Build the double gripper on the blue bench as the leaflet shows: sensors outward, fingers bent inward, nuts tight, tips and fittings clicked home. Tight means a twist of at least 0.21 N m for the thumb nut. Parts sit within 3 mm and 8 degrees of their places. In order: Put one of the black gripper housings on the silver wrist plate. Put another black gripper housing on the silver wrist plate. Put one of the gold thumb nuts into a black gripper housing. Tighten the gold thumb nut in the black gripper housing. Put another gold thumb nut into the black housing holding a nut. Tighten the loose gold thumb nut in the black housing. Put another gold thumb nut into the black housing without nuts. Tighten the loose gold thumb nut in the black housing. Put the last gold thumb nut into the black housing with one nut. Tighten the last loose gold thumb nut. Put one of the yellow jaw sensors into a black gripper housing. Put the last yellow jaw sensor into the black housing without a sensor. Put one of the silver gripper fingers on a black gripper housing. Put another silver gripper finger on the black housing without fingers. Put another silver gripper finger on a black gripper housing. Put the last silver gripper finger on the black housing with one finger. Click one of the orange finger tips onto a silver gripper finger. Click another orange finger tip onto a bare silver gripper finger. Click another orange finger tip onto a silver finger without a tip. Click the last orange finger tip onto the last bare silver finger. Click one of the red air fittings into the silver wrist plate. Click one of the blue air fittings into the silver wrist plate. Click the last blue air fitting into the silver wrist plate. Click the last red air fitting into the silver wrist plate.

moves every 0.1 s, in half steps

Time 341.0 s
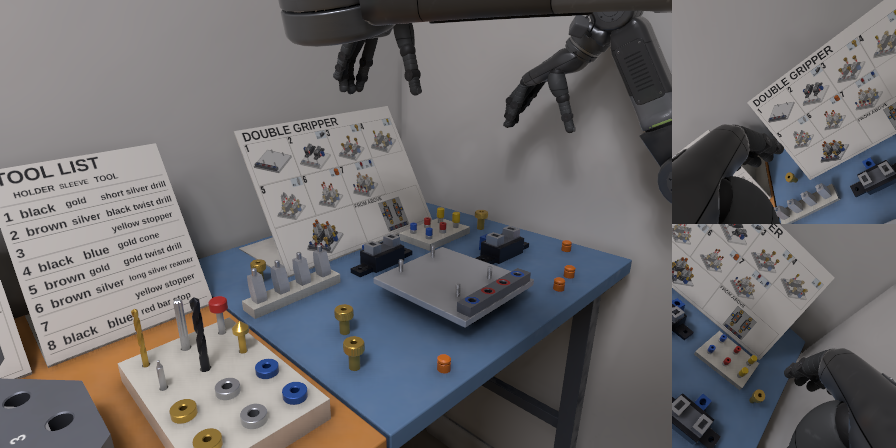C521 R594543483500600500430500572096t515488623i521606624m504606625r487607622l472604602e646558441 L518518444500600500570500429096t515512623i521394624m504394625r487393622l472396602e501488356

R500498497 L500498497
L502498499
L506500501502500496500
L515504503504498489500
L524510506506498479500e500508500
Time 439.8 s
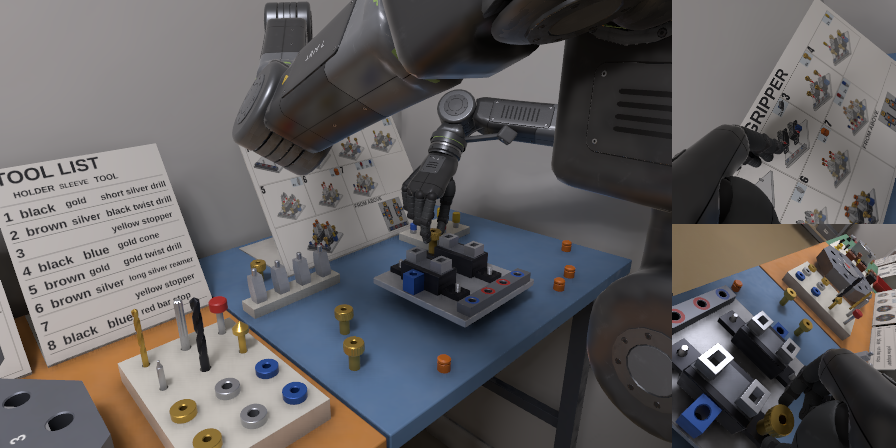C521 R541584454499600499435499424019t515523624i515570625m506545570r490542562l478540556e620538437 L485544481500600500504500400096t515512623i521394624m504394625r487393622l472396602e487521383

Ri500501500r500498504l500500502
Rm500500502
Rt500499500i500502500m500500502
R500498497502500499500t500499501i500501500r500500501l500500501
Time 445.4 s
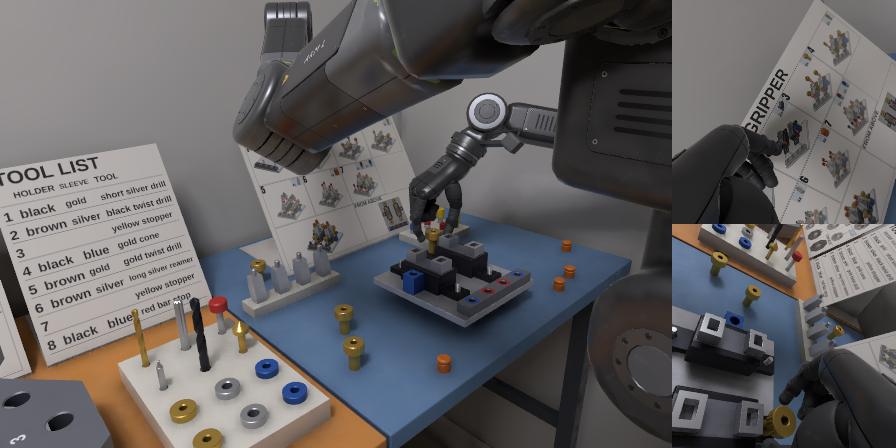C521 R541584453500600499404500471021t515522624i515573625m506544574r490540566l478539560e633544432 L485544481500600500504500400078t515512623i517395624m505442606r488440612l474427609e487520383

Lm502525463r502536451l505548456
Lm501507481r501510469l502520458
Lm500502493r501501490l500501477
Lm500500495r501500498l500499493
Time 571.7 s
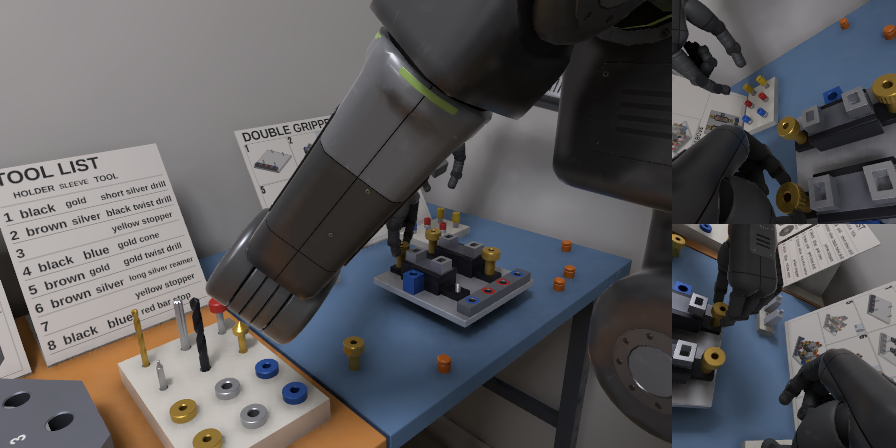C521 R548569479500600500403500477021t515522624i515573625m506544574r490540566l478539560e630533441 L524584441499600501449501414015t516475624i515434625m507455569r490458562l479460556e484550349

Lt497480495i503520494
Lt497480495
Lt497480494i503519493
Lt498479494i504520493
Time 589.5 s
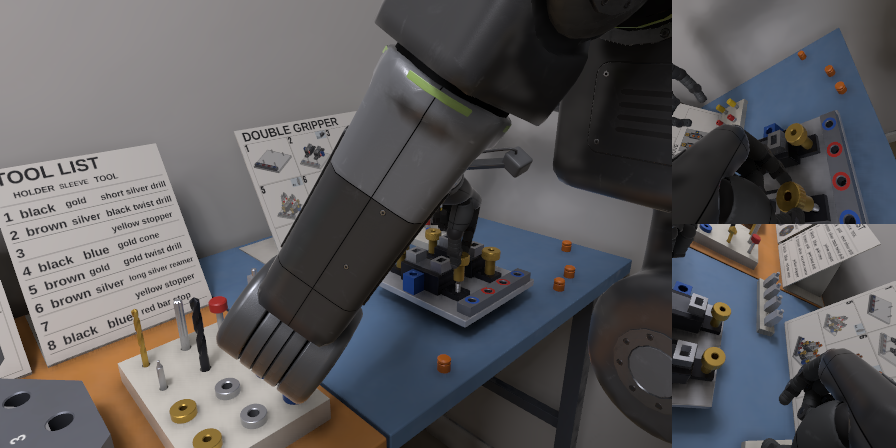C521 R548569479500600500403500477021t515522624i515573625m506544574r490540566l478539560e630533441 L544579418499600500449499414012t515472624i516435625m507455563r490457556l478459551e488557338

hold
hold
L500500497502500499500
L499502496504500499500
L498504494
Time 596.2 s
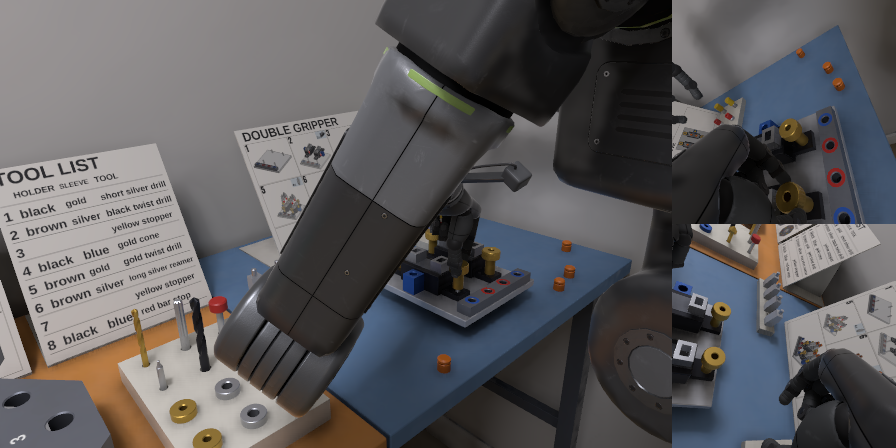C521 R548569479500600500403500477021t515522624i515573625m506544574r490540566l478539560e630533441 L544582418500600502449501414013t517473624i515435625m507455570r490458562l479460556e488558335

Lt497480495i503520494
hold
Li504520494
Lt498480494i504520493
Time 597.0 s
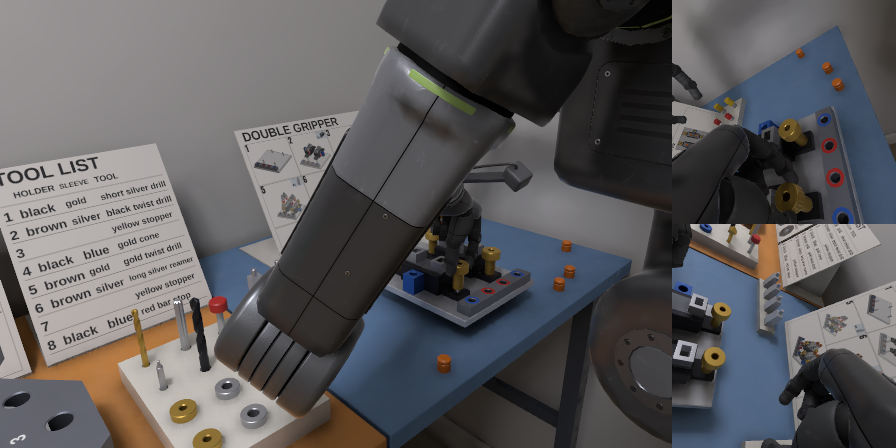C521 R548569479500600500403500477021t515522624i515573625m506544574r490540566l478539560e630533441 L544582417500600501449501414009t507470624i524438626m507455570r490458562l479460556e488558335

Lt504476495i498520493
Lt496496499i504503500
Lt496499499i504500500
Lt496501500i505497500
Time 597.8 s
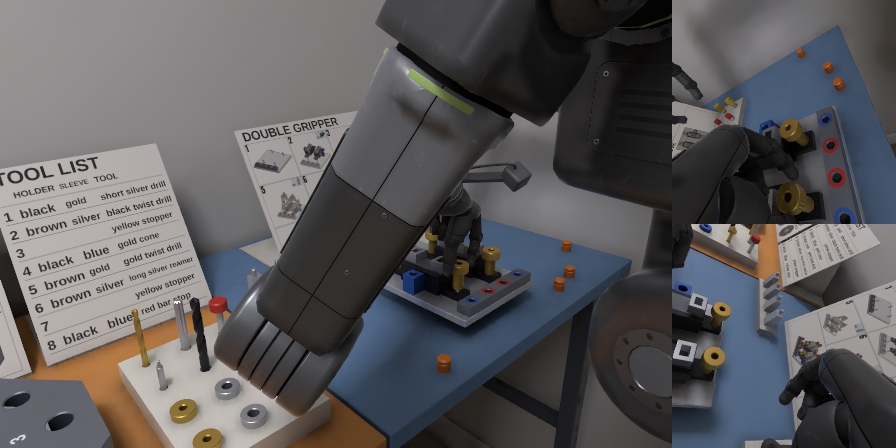C521 R548569479500600500403500477021t515522624i515573625m506544574r490540566l478539560e630533441 L544582418500600502449501414016t508474624i523432626m507455570r490458562l479460556e488558335

Lt513502500i489499500
Lt507492499i496508499
Lt502483496i501517496
Lt501479495i502521495
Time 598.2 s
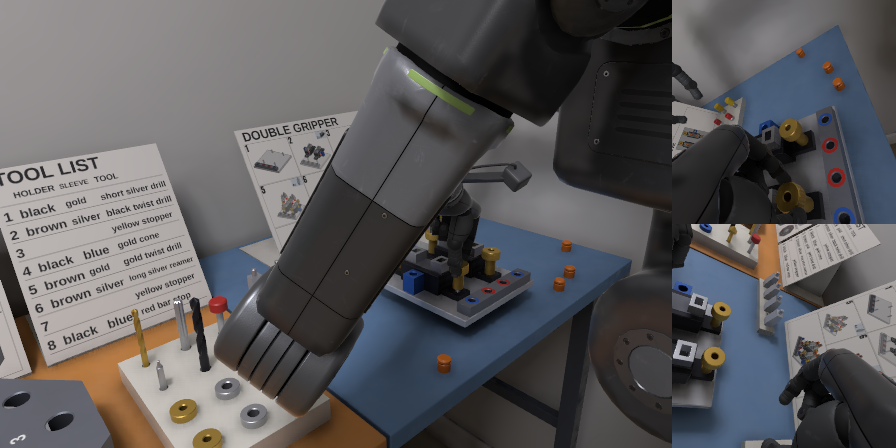C521 R548569479500600500403500477021t515522624i515573625m506544574r490540566l478539560e630533441 L544582418500600502449501414013t517473624i516435625m507455570r490458562l479460556e488558335

Lt497481494i503520494
hold
Lt496480494i504520493
Lt498479494i504520493
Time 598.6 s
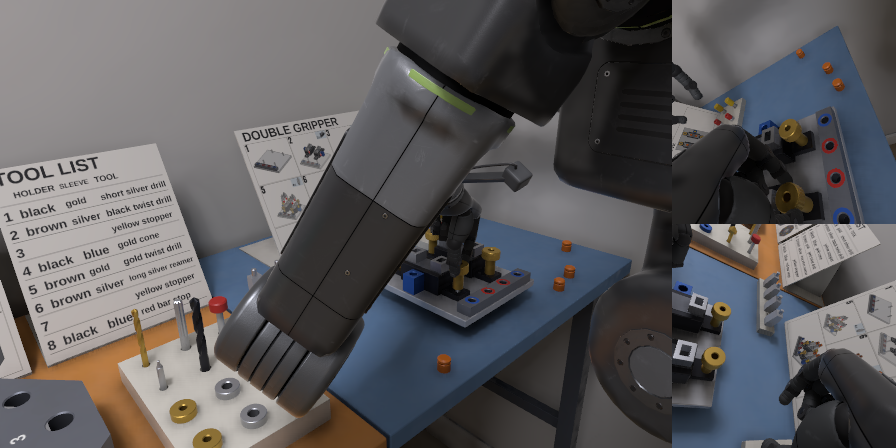C521 R548569479500600500403500477021t515522624i515573625m506544574r490540566l478539560e630533441 L544582418500600502449501414011t513472624i517436626m507455570r490458562l479460556e488558335

Lt499478494i504520493
Lt500477495i503520493
Lt501476495i500521493
hold
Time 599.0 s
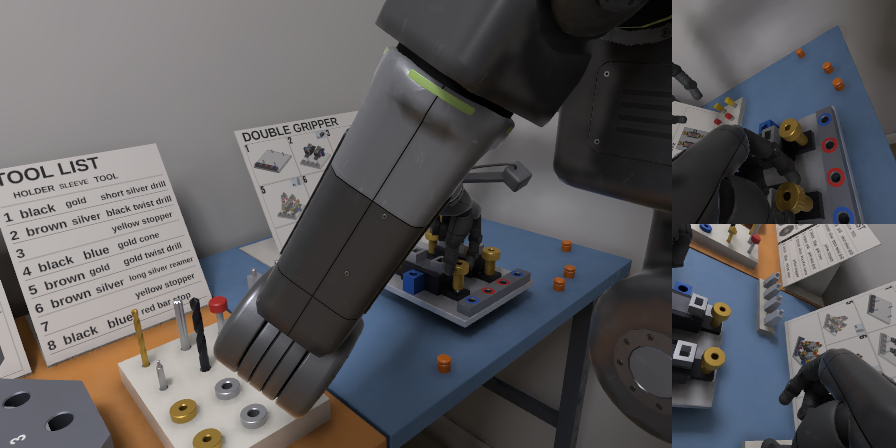C521 R548569479500600500403500477021t515522624i515573625m506544574r490540566l478539560e630533441 L544582417500600501449501414006t504469624i527440625m507455570r490458562l479460556e488558335

Lt506477495i496520493
Lt497497500i503500500
Lt496501500i505497500
Li503495500
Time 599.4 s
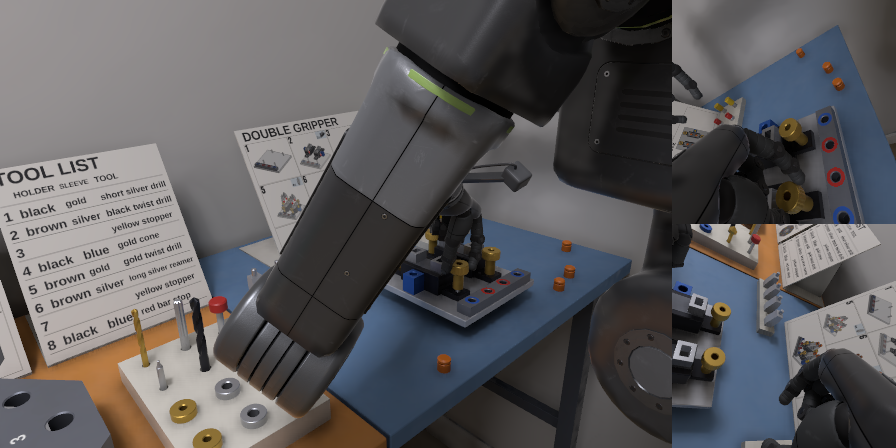C521 R548569479500600500403500477021t515522624i515573625m506544574r490540566l478539560e630533441 L543582418500600502449501414005t499468624i532440625m507455570r490458562l479460556e488558335

Lt502505500i498493500
Lt510508500i491492500
Lt516508500i485493500
Lt515505500i486496501
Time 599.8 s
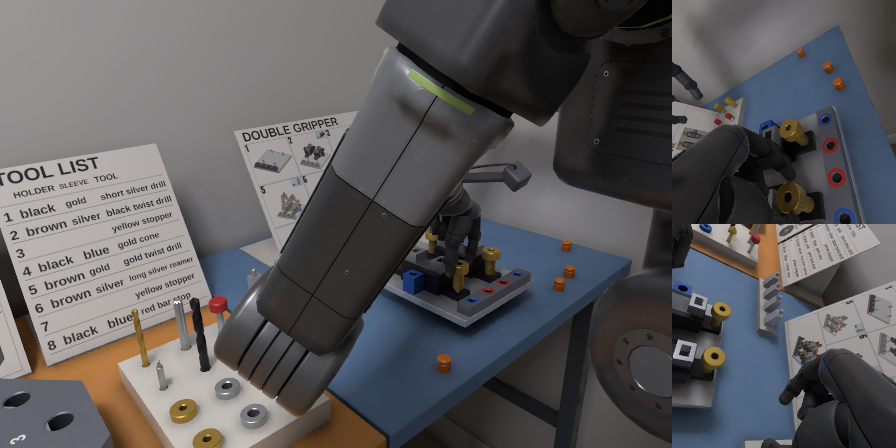C521 R548569479500600500403500477021t515522624i515573625m506544574r490540566l478539560e630533441 L544582418500600502449501414016t508474624i523432625m507455570r490458562l479460556e488558335

Lt509497499i492504500
Lt504487497i499514497
Lt501480495i502521495
Lt496481495i503520494
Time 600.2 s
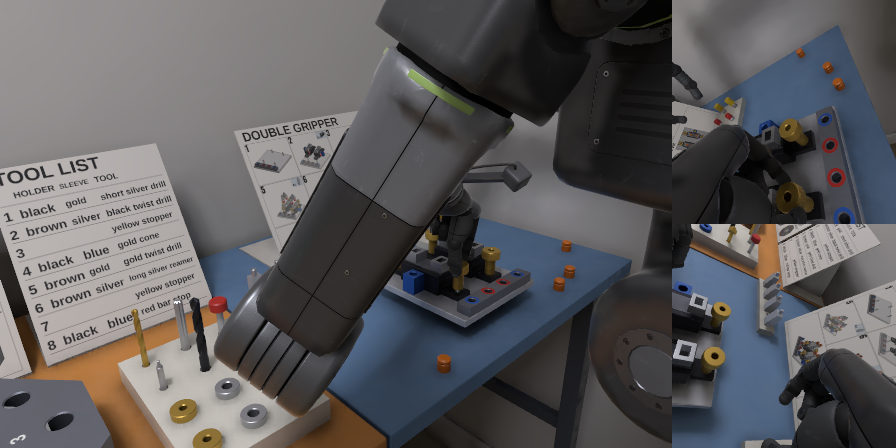C521 R548569479500600500403500477021t515522624i515573625m506544574r490540566l478539560e630533441 L544582418500600502449501414012t517472624i515435626m507455570r490458562l479460556e488558335

Lt496481495
Lt496480494i504520493
Lt498479494i505520493
Lt499478494
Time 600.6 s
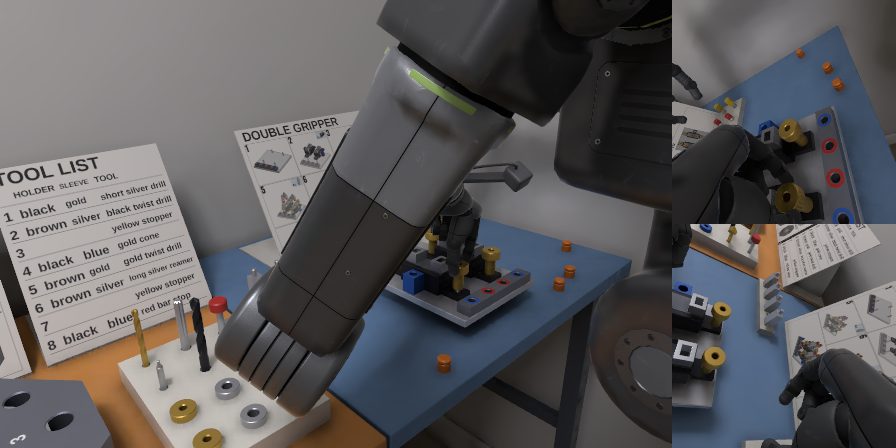C521 R548569479500600500403500477021t515522624i515573625m506544574r490540566l478539560e630533441 L544582417500600502449501414011t511472624i519436626m507455570r490458562l479460556e488558335

Lt500477495i503521493
Lt502477495
Lt503476495i499521493
hold
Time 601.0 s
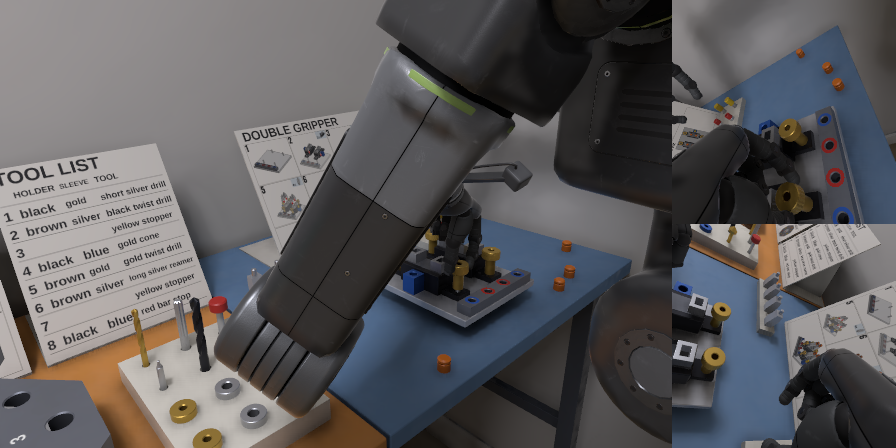C521 R548569479500600500403500477021t515522624i515573625m506544574r490540566l478539560e630533441 L544582417500600501449501414007t504469624i525439626m507455570r490458562l479460556e488558335

Lt496496500i504503500
Lt496499500i506500500
Lt496500500i506498500
Lt500503500i501496500
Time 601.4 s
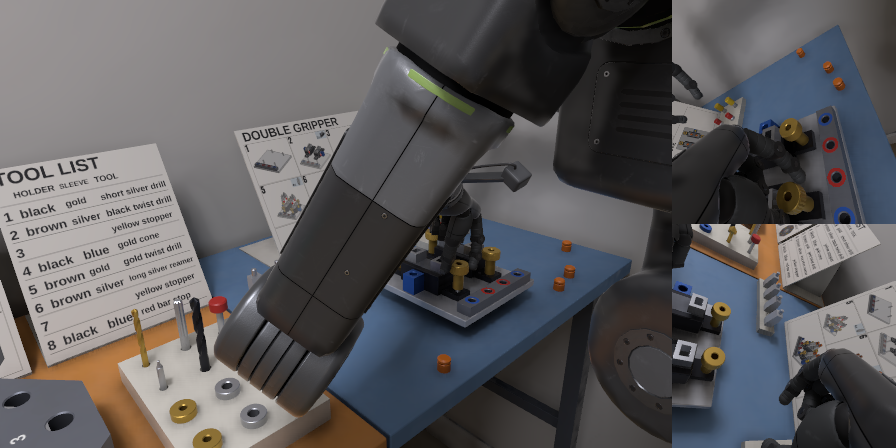C521 R548569479500600500403500477021t515522624i515573625m506544574r490540566l478539560e630533441 L543582418500600502449501414006t499468624i532439626m507455570r490458562l479460556e488558335

Lt507507500i494493500
Lt514508500i487492500
Lt516506500i484494500
Lt511500499i489500499
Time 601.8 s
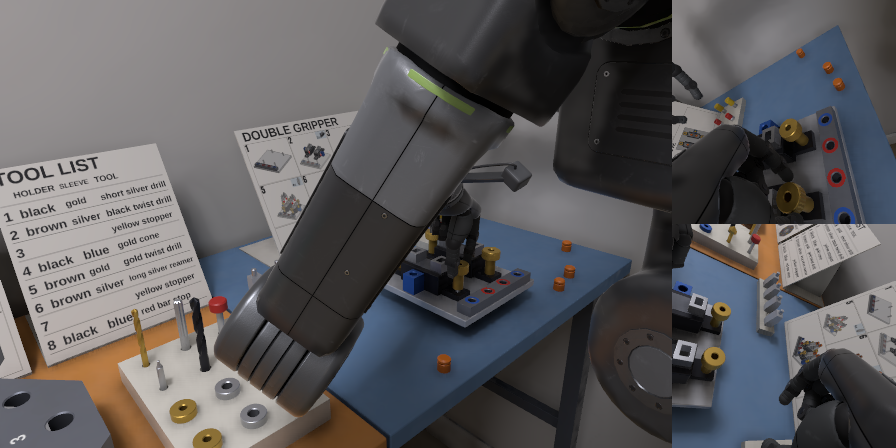C521 R548569479500600500403500477021t515522624i515573625m506544574r490540566l478539560e630533441 L544582418500600502449501414018t514476625i517431626m507455570r490458562l479460556e488558335

Lt505491498i496510498
Lt502482496i502519496
Lt501479495i503520495
Lt497481494i503519494
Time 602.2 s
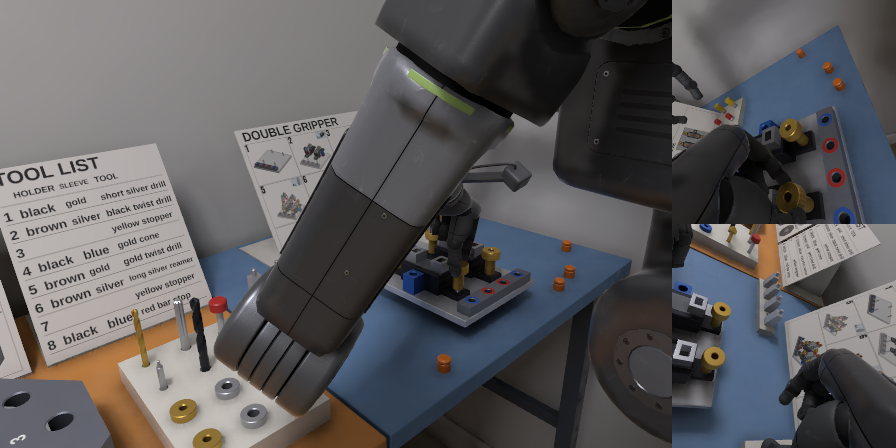C521 R548569479500600500403500477021t515522624i515573625m506544574r490540566l478539560e630533441 L544582418500600502449501414012t516472624i515435626m507455570r490458562l479460556e488558335

Lt497481494i504519493
Lt497480494i505520493
Lt497479494
Lt499477494i503520493
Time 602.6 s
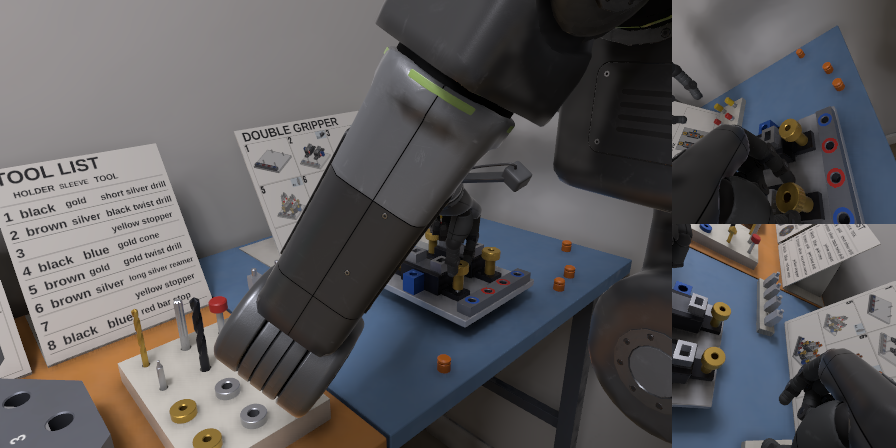C521 R548569479500600500403500477021t515522624i515573625m506544574r490540566l478539560e630533441 L544582417500600502449501414011t509472624i521437626m507455570r490458562l479460556e488558335

Lt501477495i501520493
Lt503476495i500520493
Li497520493
Lt506477495
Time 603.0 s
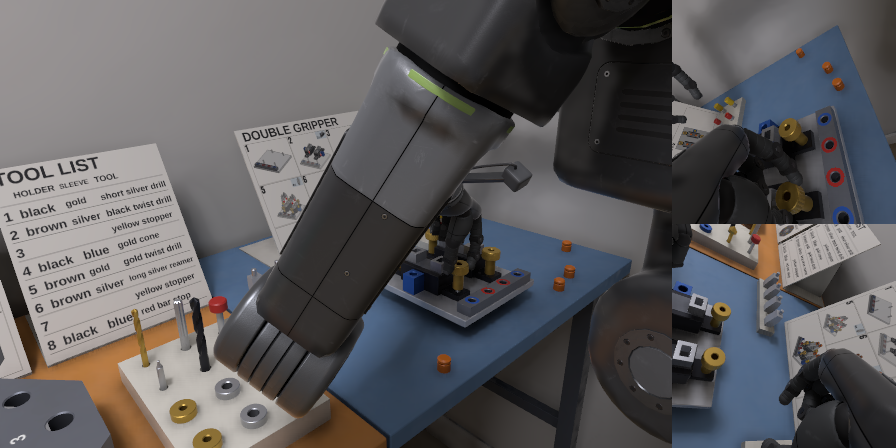C521 R548569479500600500403500477021t515522624i515573625m506544574r490540566l478539560e630533441 L544582417500600501449501414004t503467624i528441625m507455570r490458562l479460556e488558335

Lt497499500i503499500
Lt496501500i505497500
L500500500t497502500i503496500
Lt503505500i497493500
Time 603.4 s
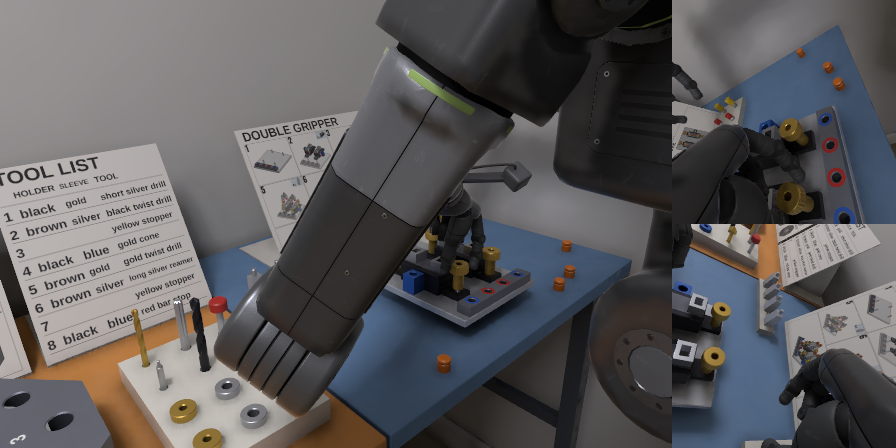C521 R548569479500600500403500477021t515522624i515573625m506544574r490540566l478539560e630533441 L544582418500600502449501414007t498468624i532438625m507455570r490458562l479460556e488558335

Lt511508500i489492500
Lt517507500i485493500
Lt514503499i488498500
Lt508495499i494506500
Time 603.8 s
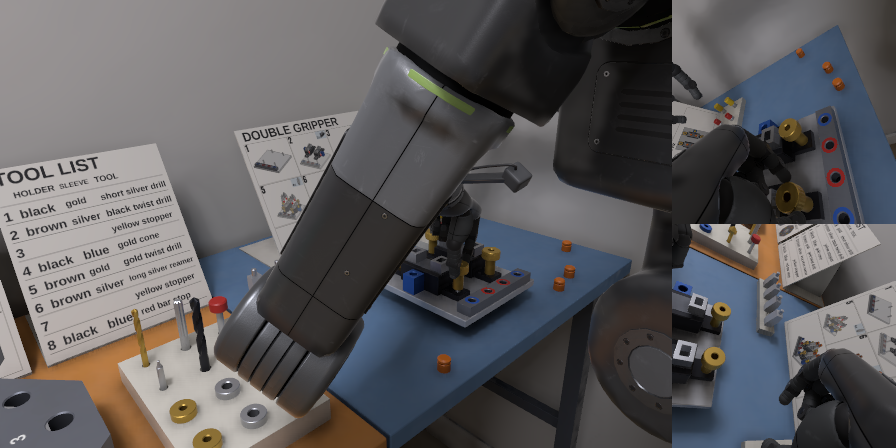C521 R548569479500600500403500477021t515522624i515573625m506544574r490540566l478539560e630533441 L544582418500600502449501414017t516475624i516431625m507455570r490458562l479460556e488558335

Lt503485497i500515497
Lt501480495i502520495
Lt497481495i503520494
hold
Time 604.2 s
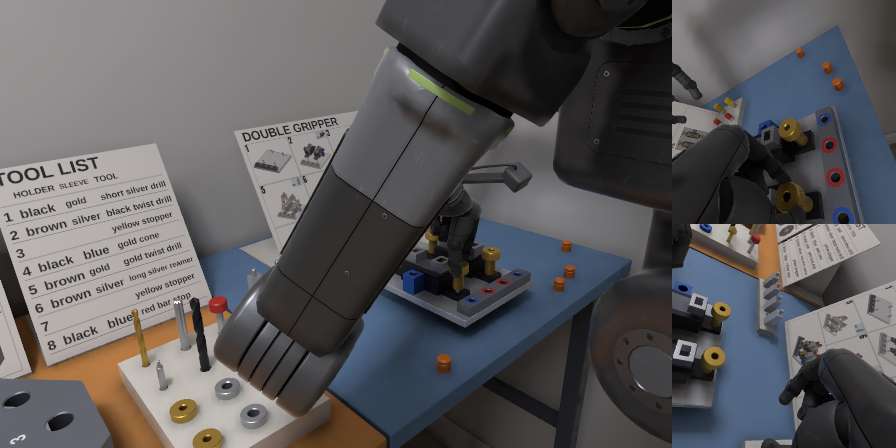C521 R548569479500600500403500477021t515522624i515573625m506544574r490540566l478539560e630533441 L544582417500600502449501414012t516472624i515435626m507455570r490458562l479460556e488558335

Lt496481494i504520493
Lt497480494i504520493
Lt498478494i504521493
Li504521493
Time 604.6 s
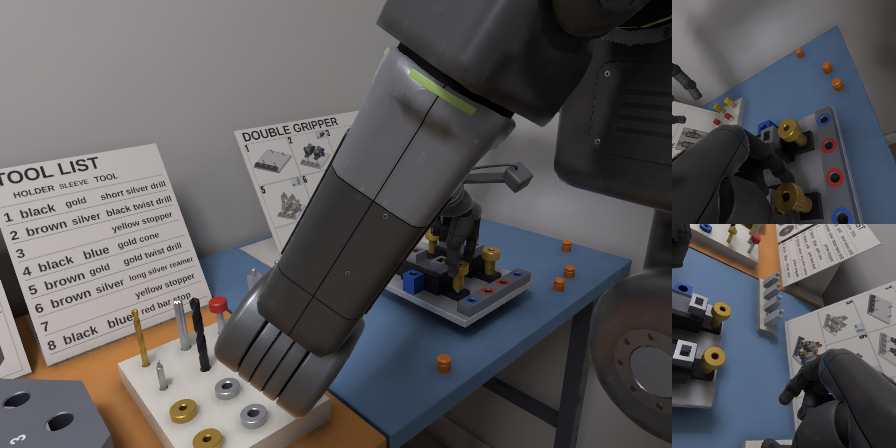C521 R548569479500600500403500477021t515522624i515573625m506544574r490540566l478539560e630533441 L544582417500600502449501414010t509471624i520436626m507455570r490458562l479460556e489558335

Lt501476495
Li499521493
L500498500t505477495
Lt497497500i504501500
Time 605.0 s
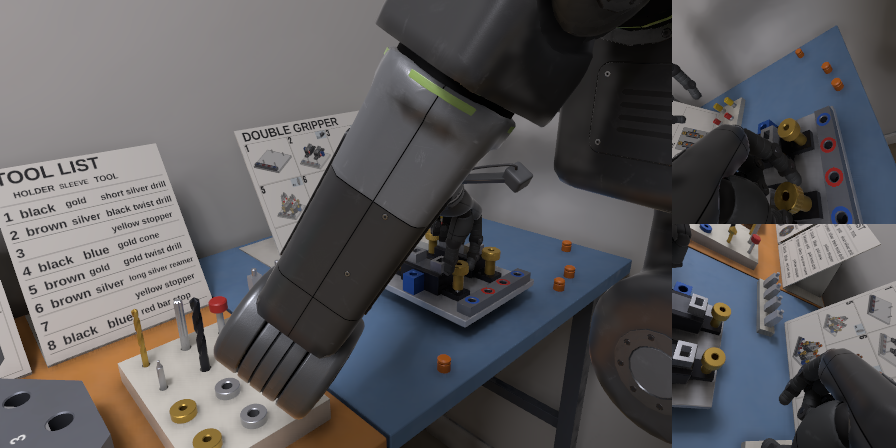C521 R548569479500600500403500477021t515522624i515573625m506544574r490540566l478539560e630533441 L544582417500600501449501414005t502467624i527441626m507455570r490458562l479460556e488558335

Lt496500500i506499500
Lt496501500i505497500
Lt500503500i500495500
Lt508507500i492492500
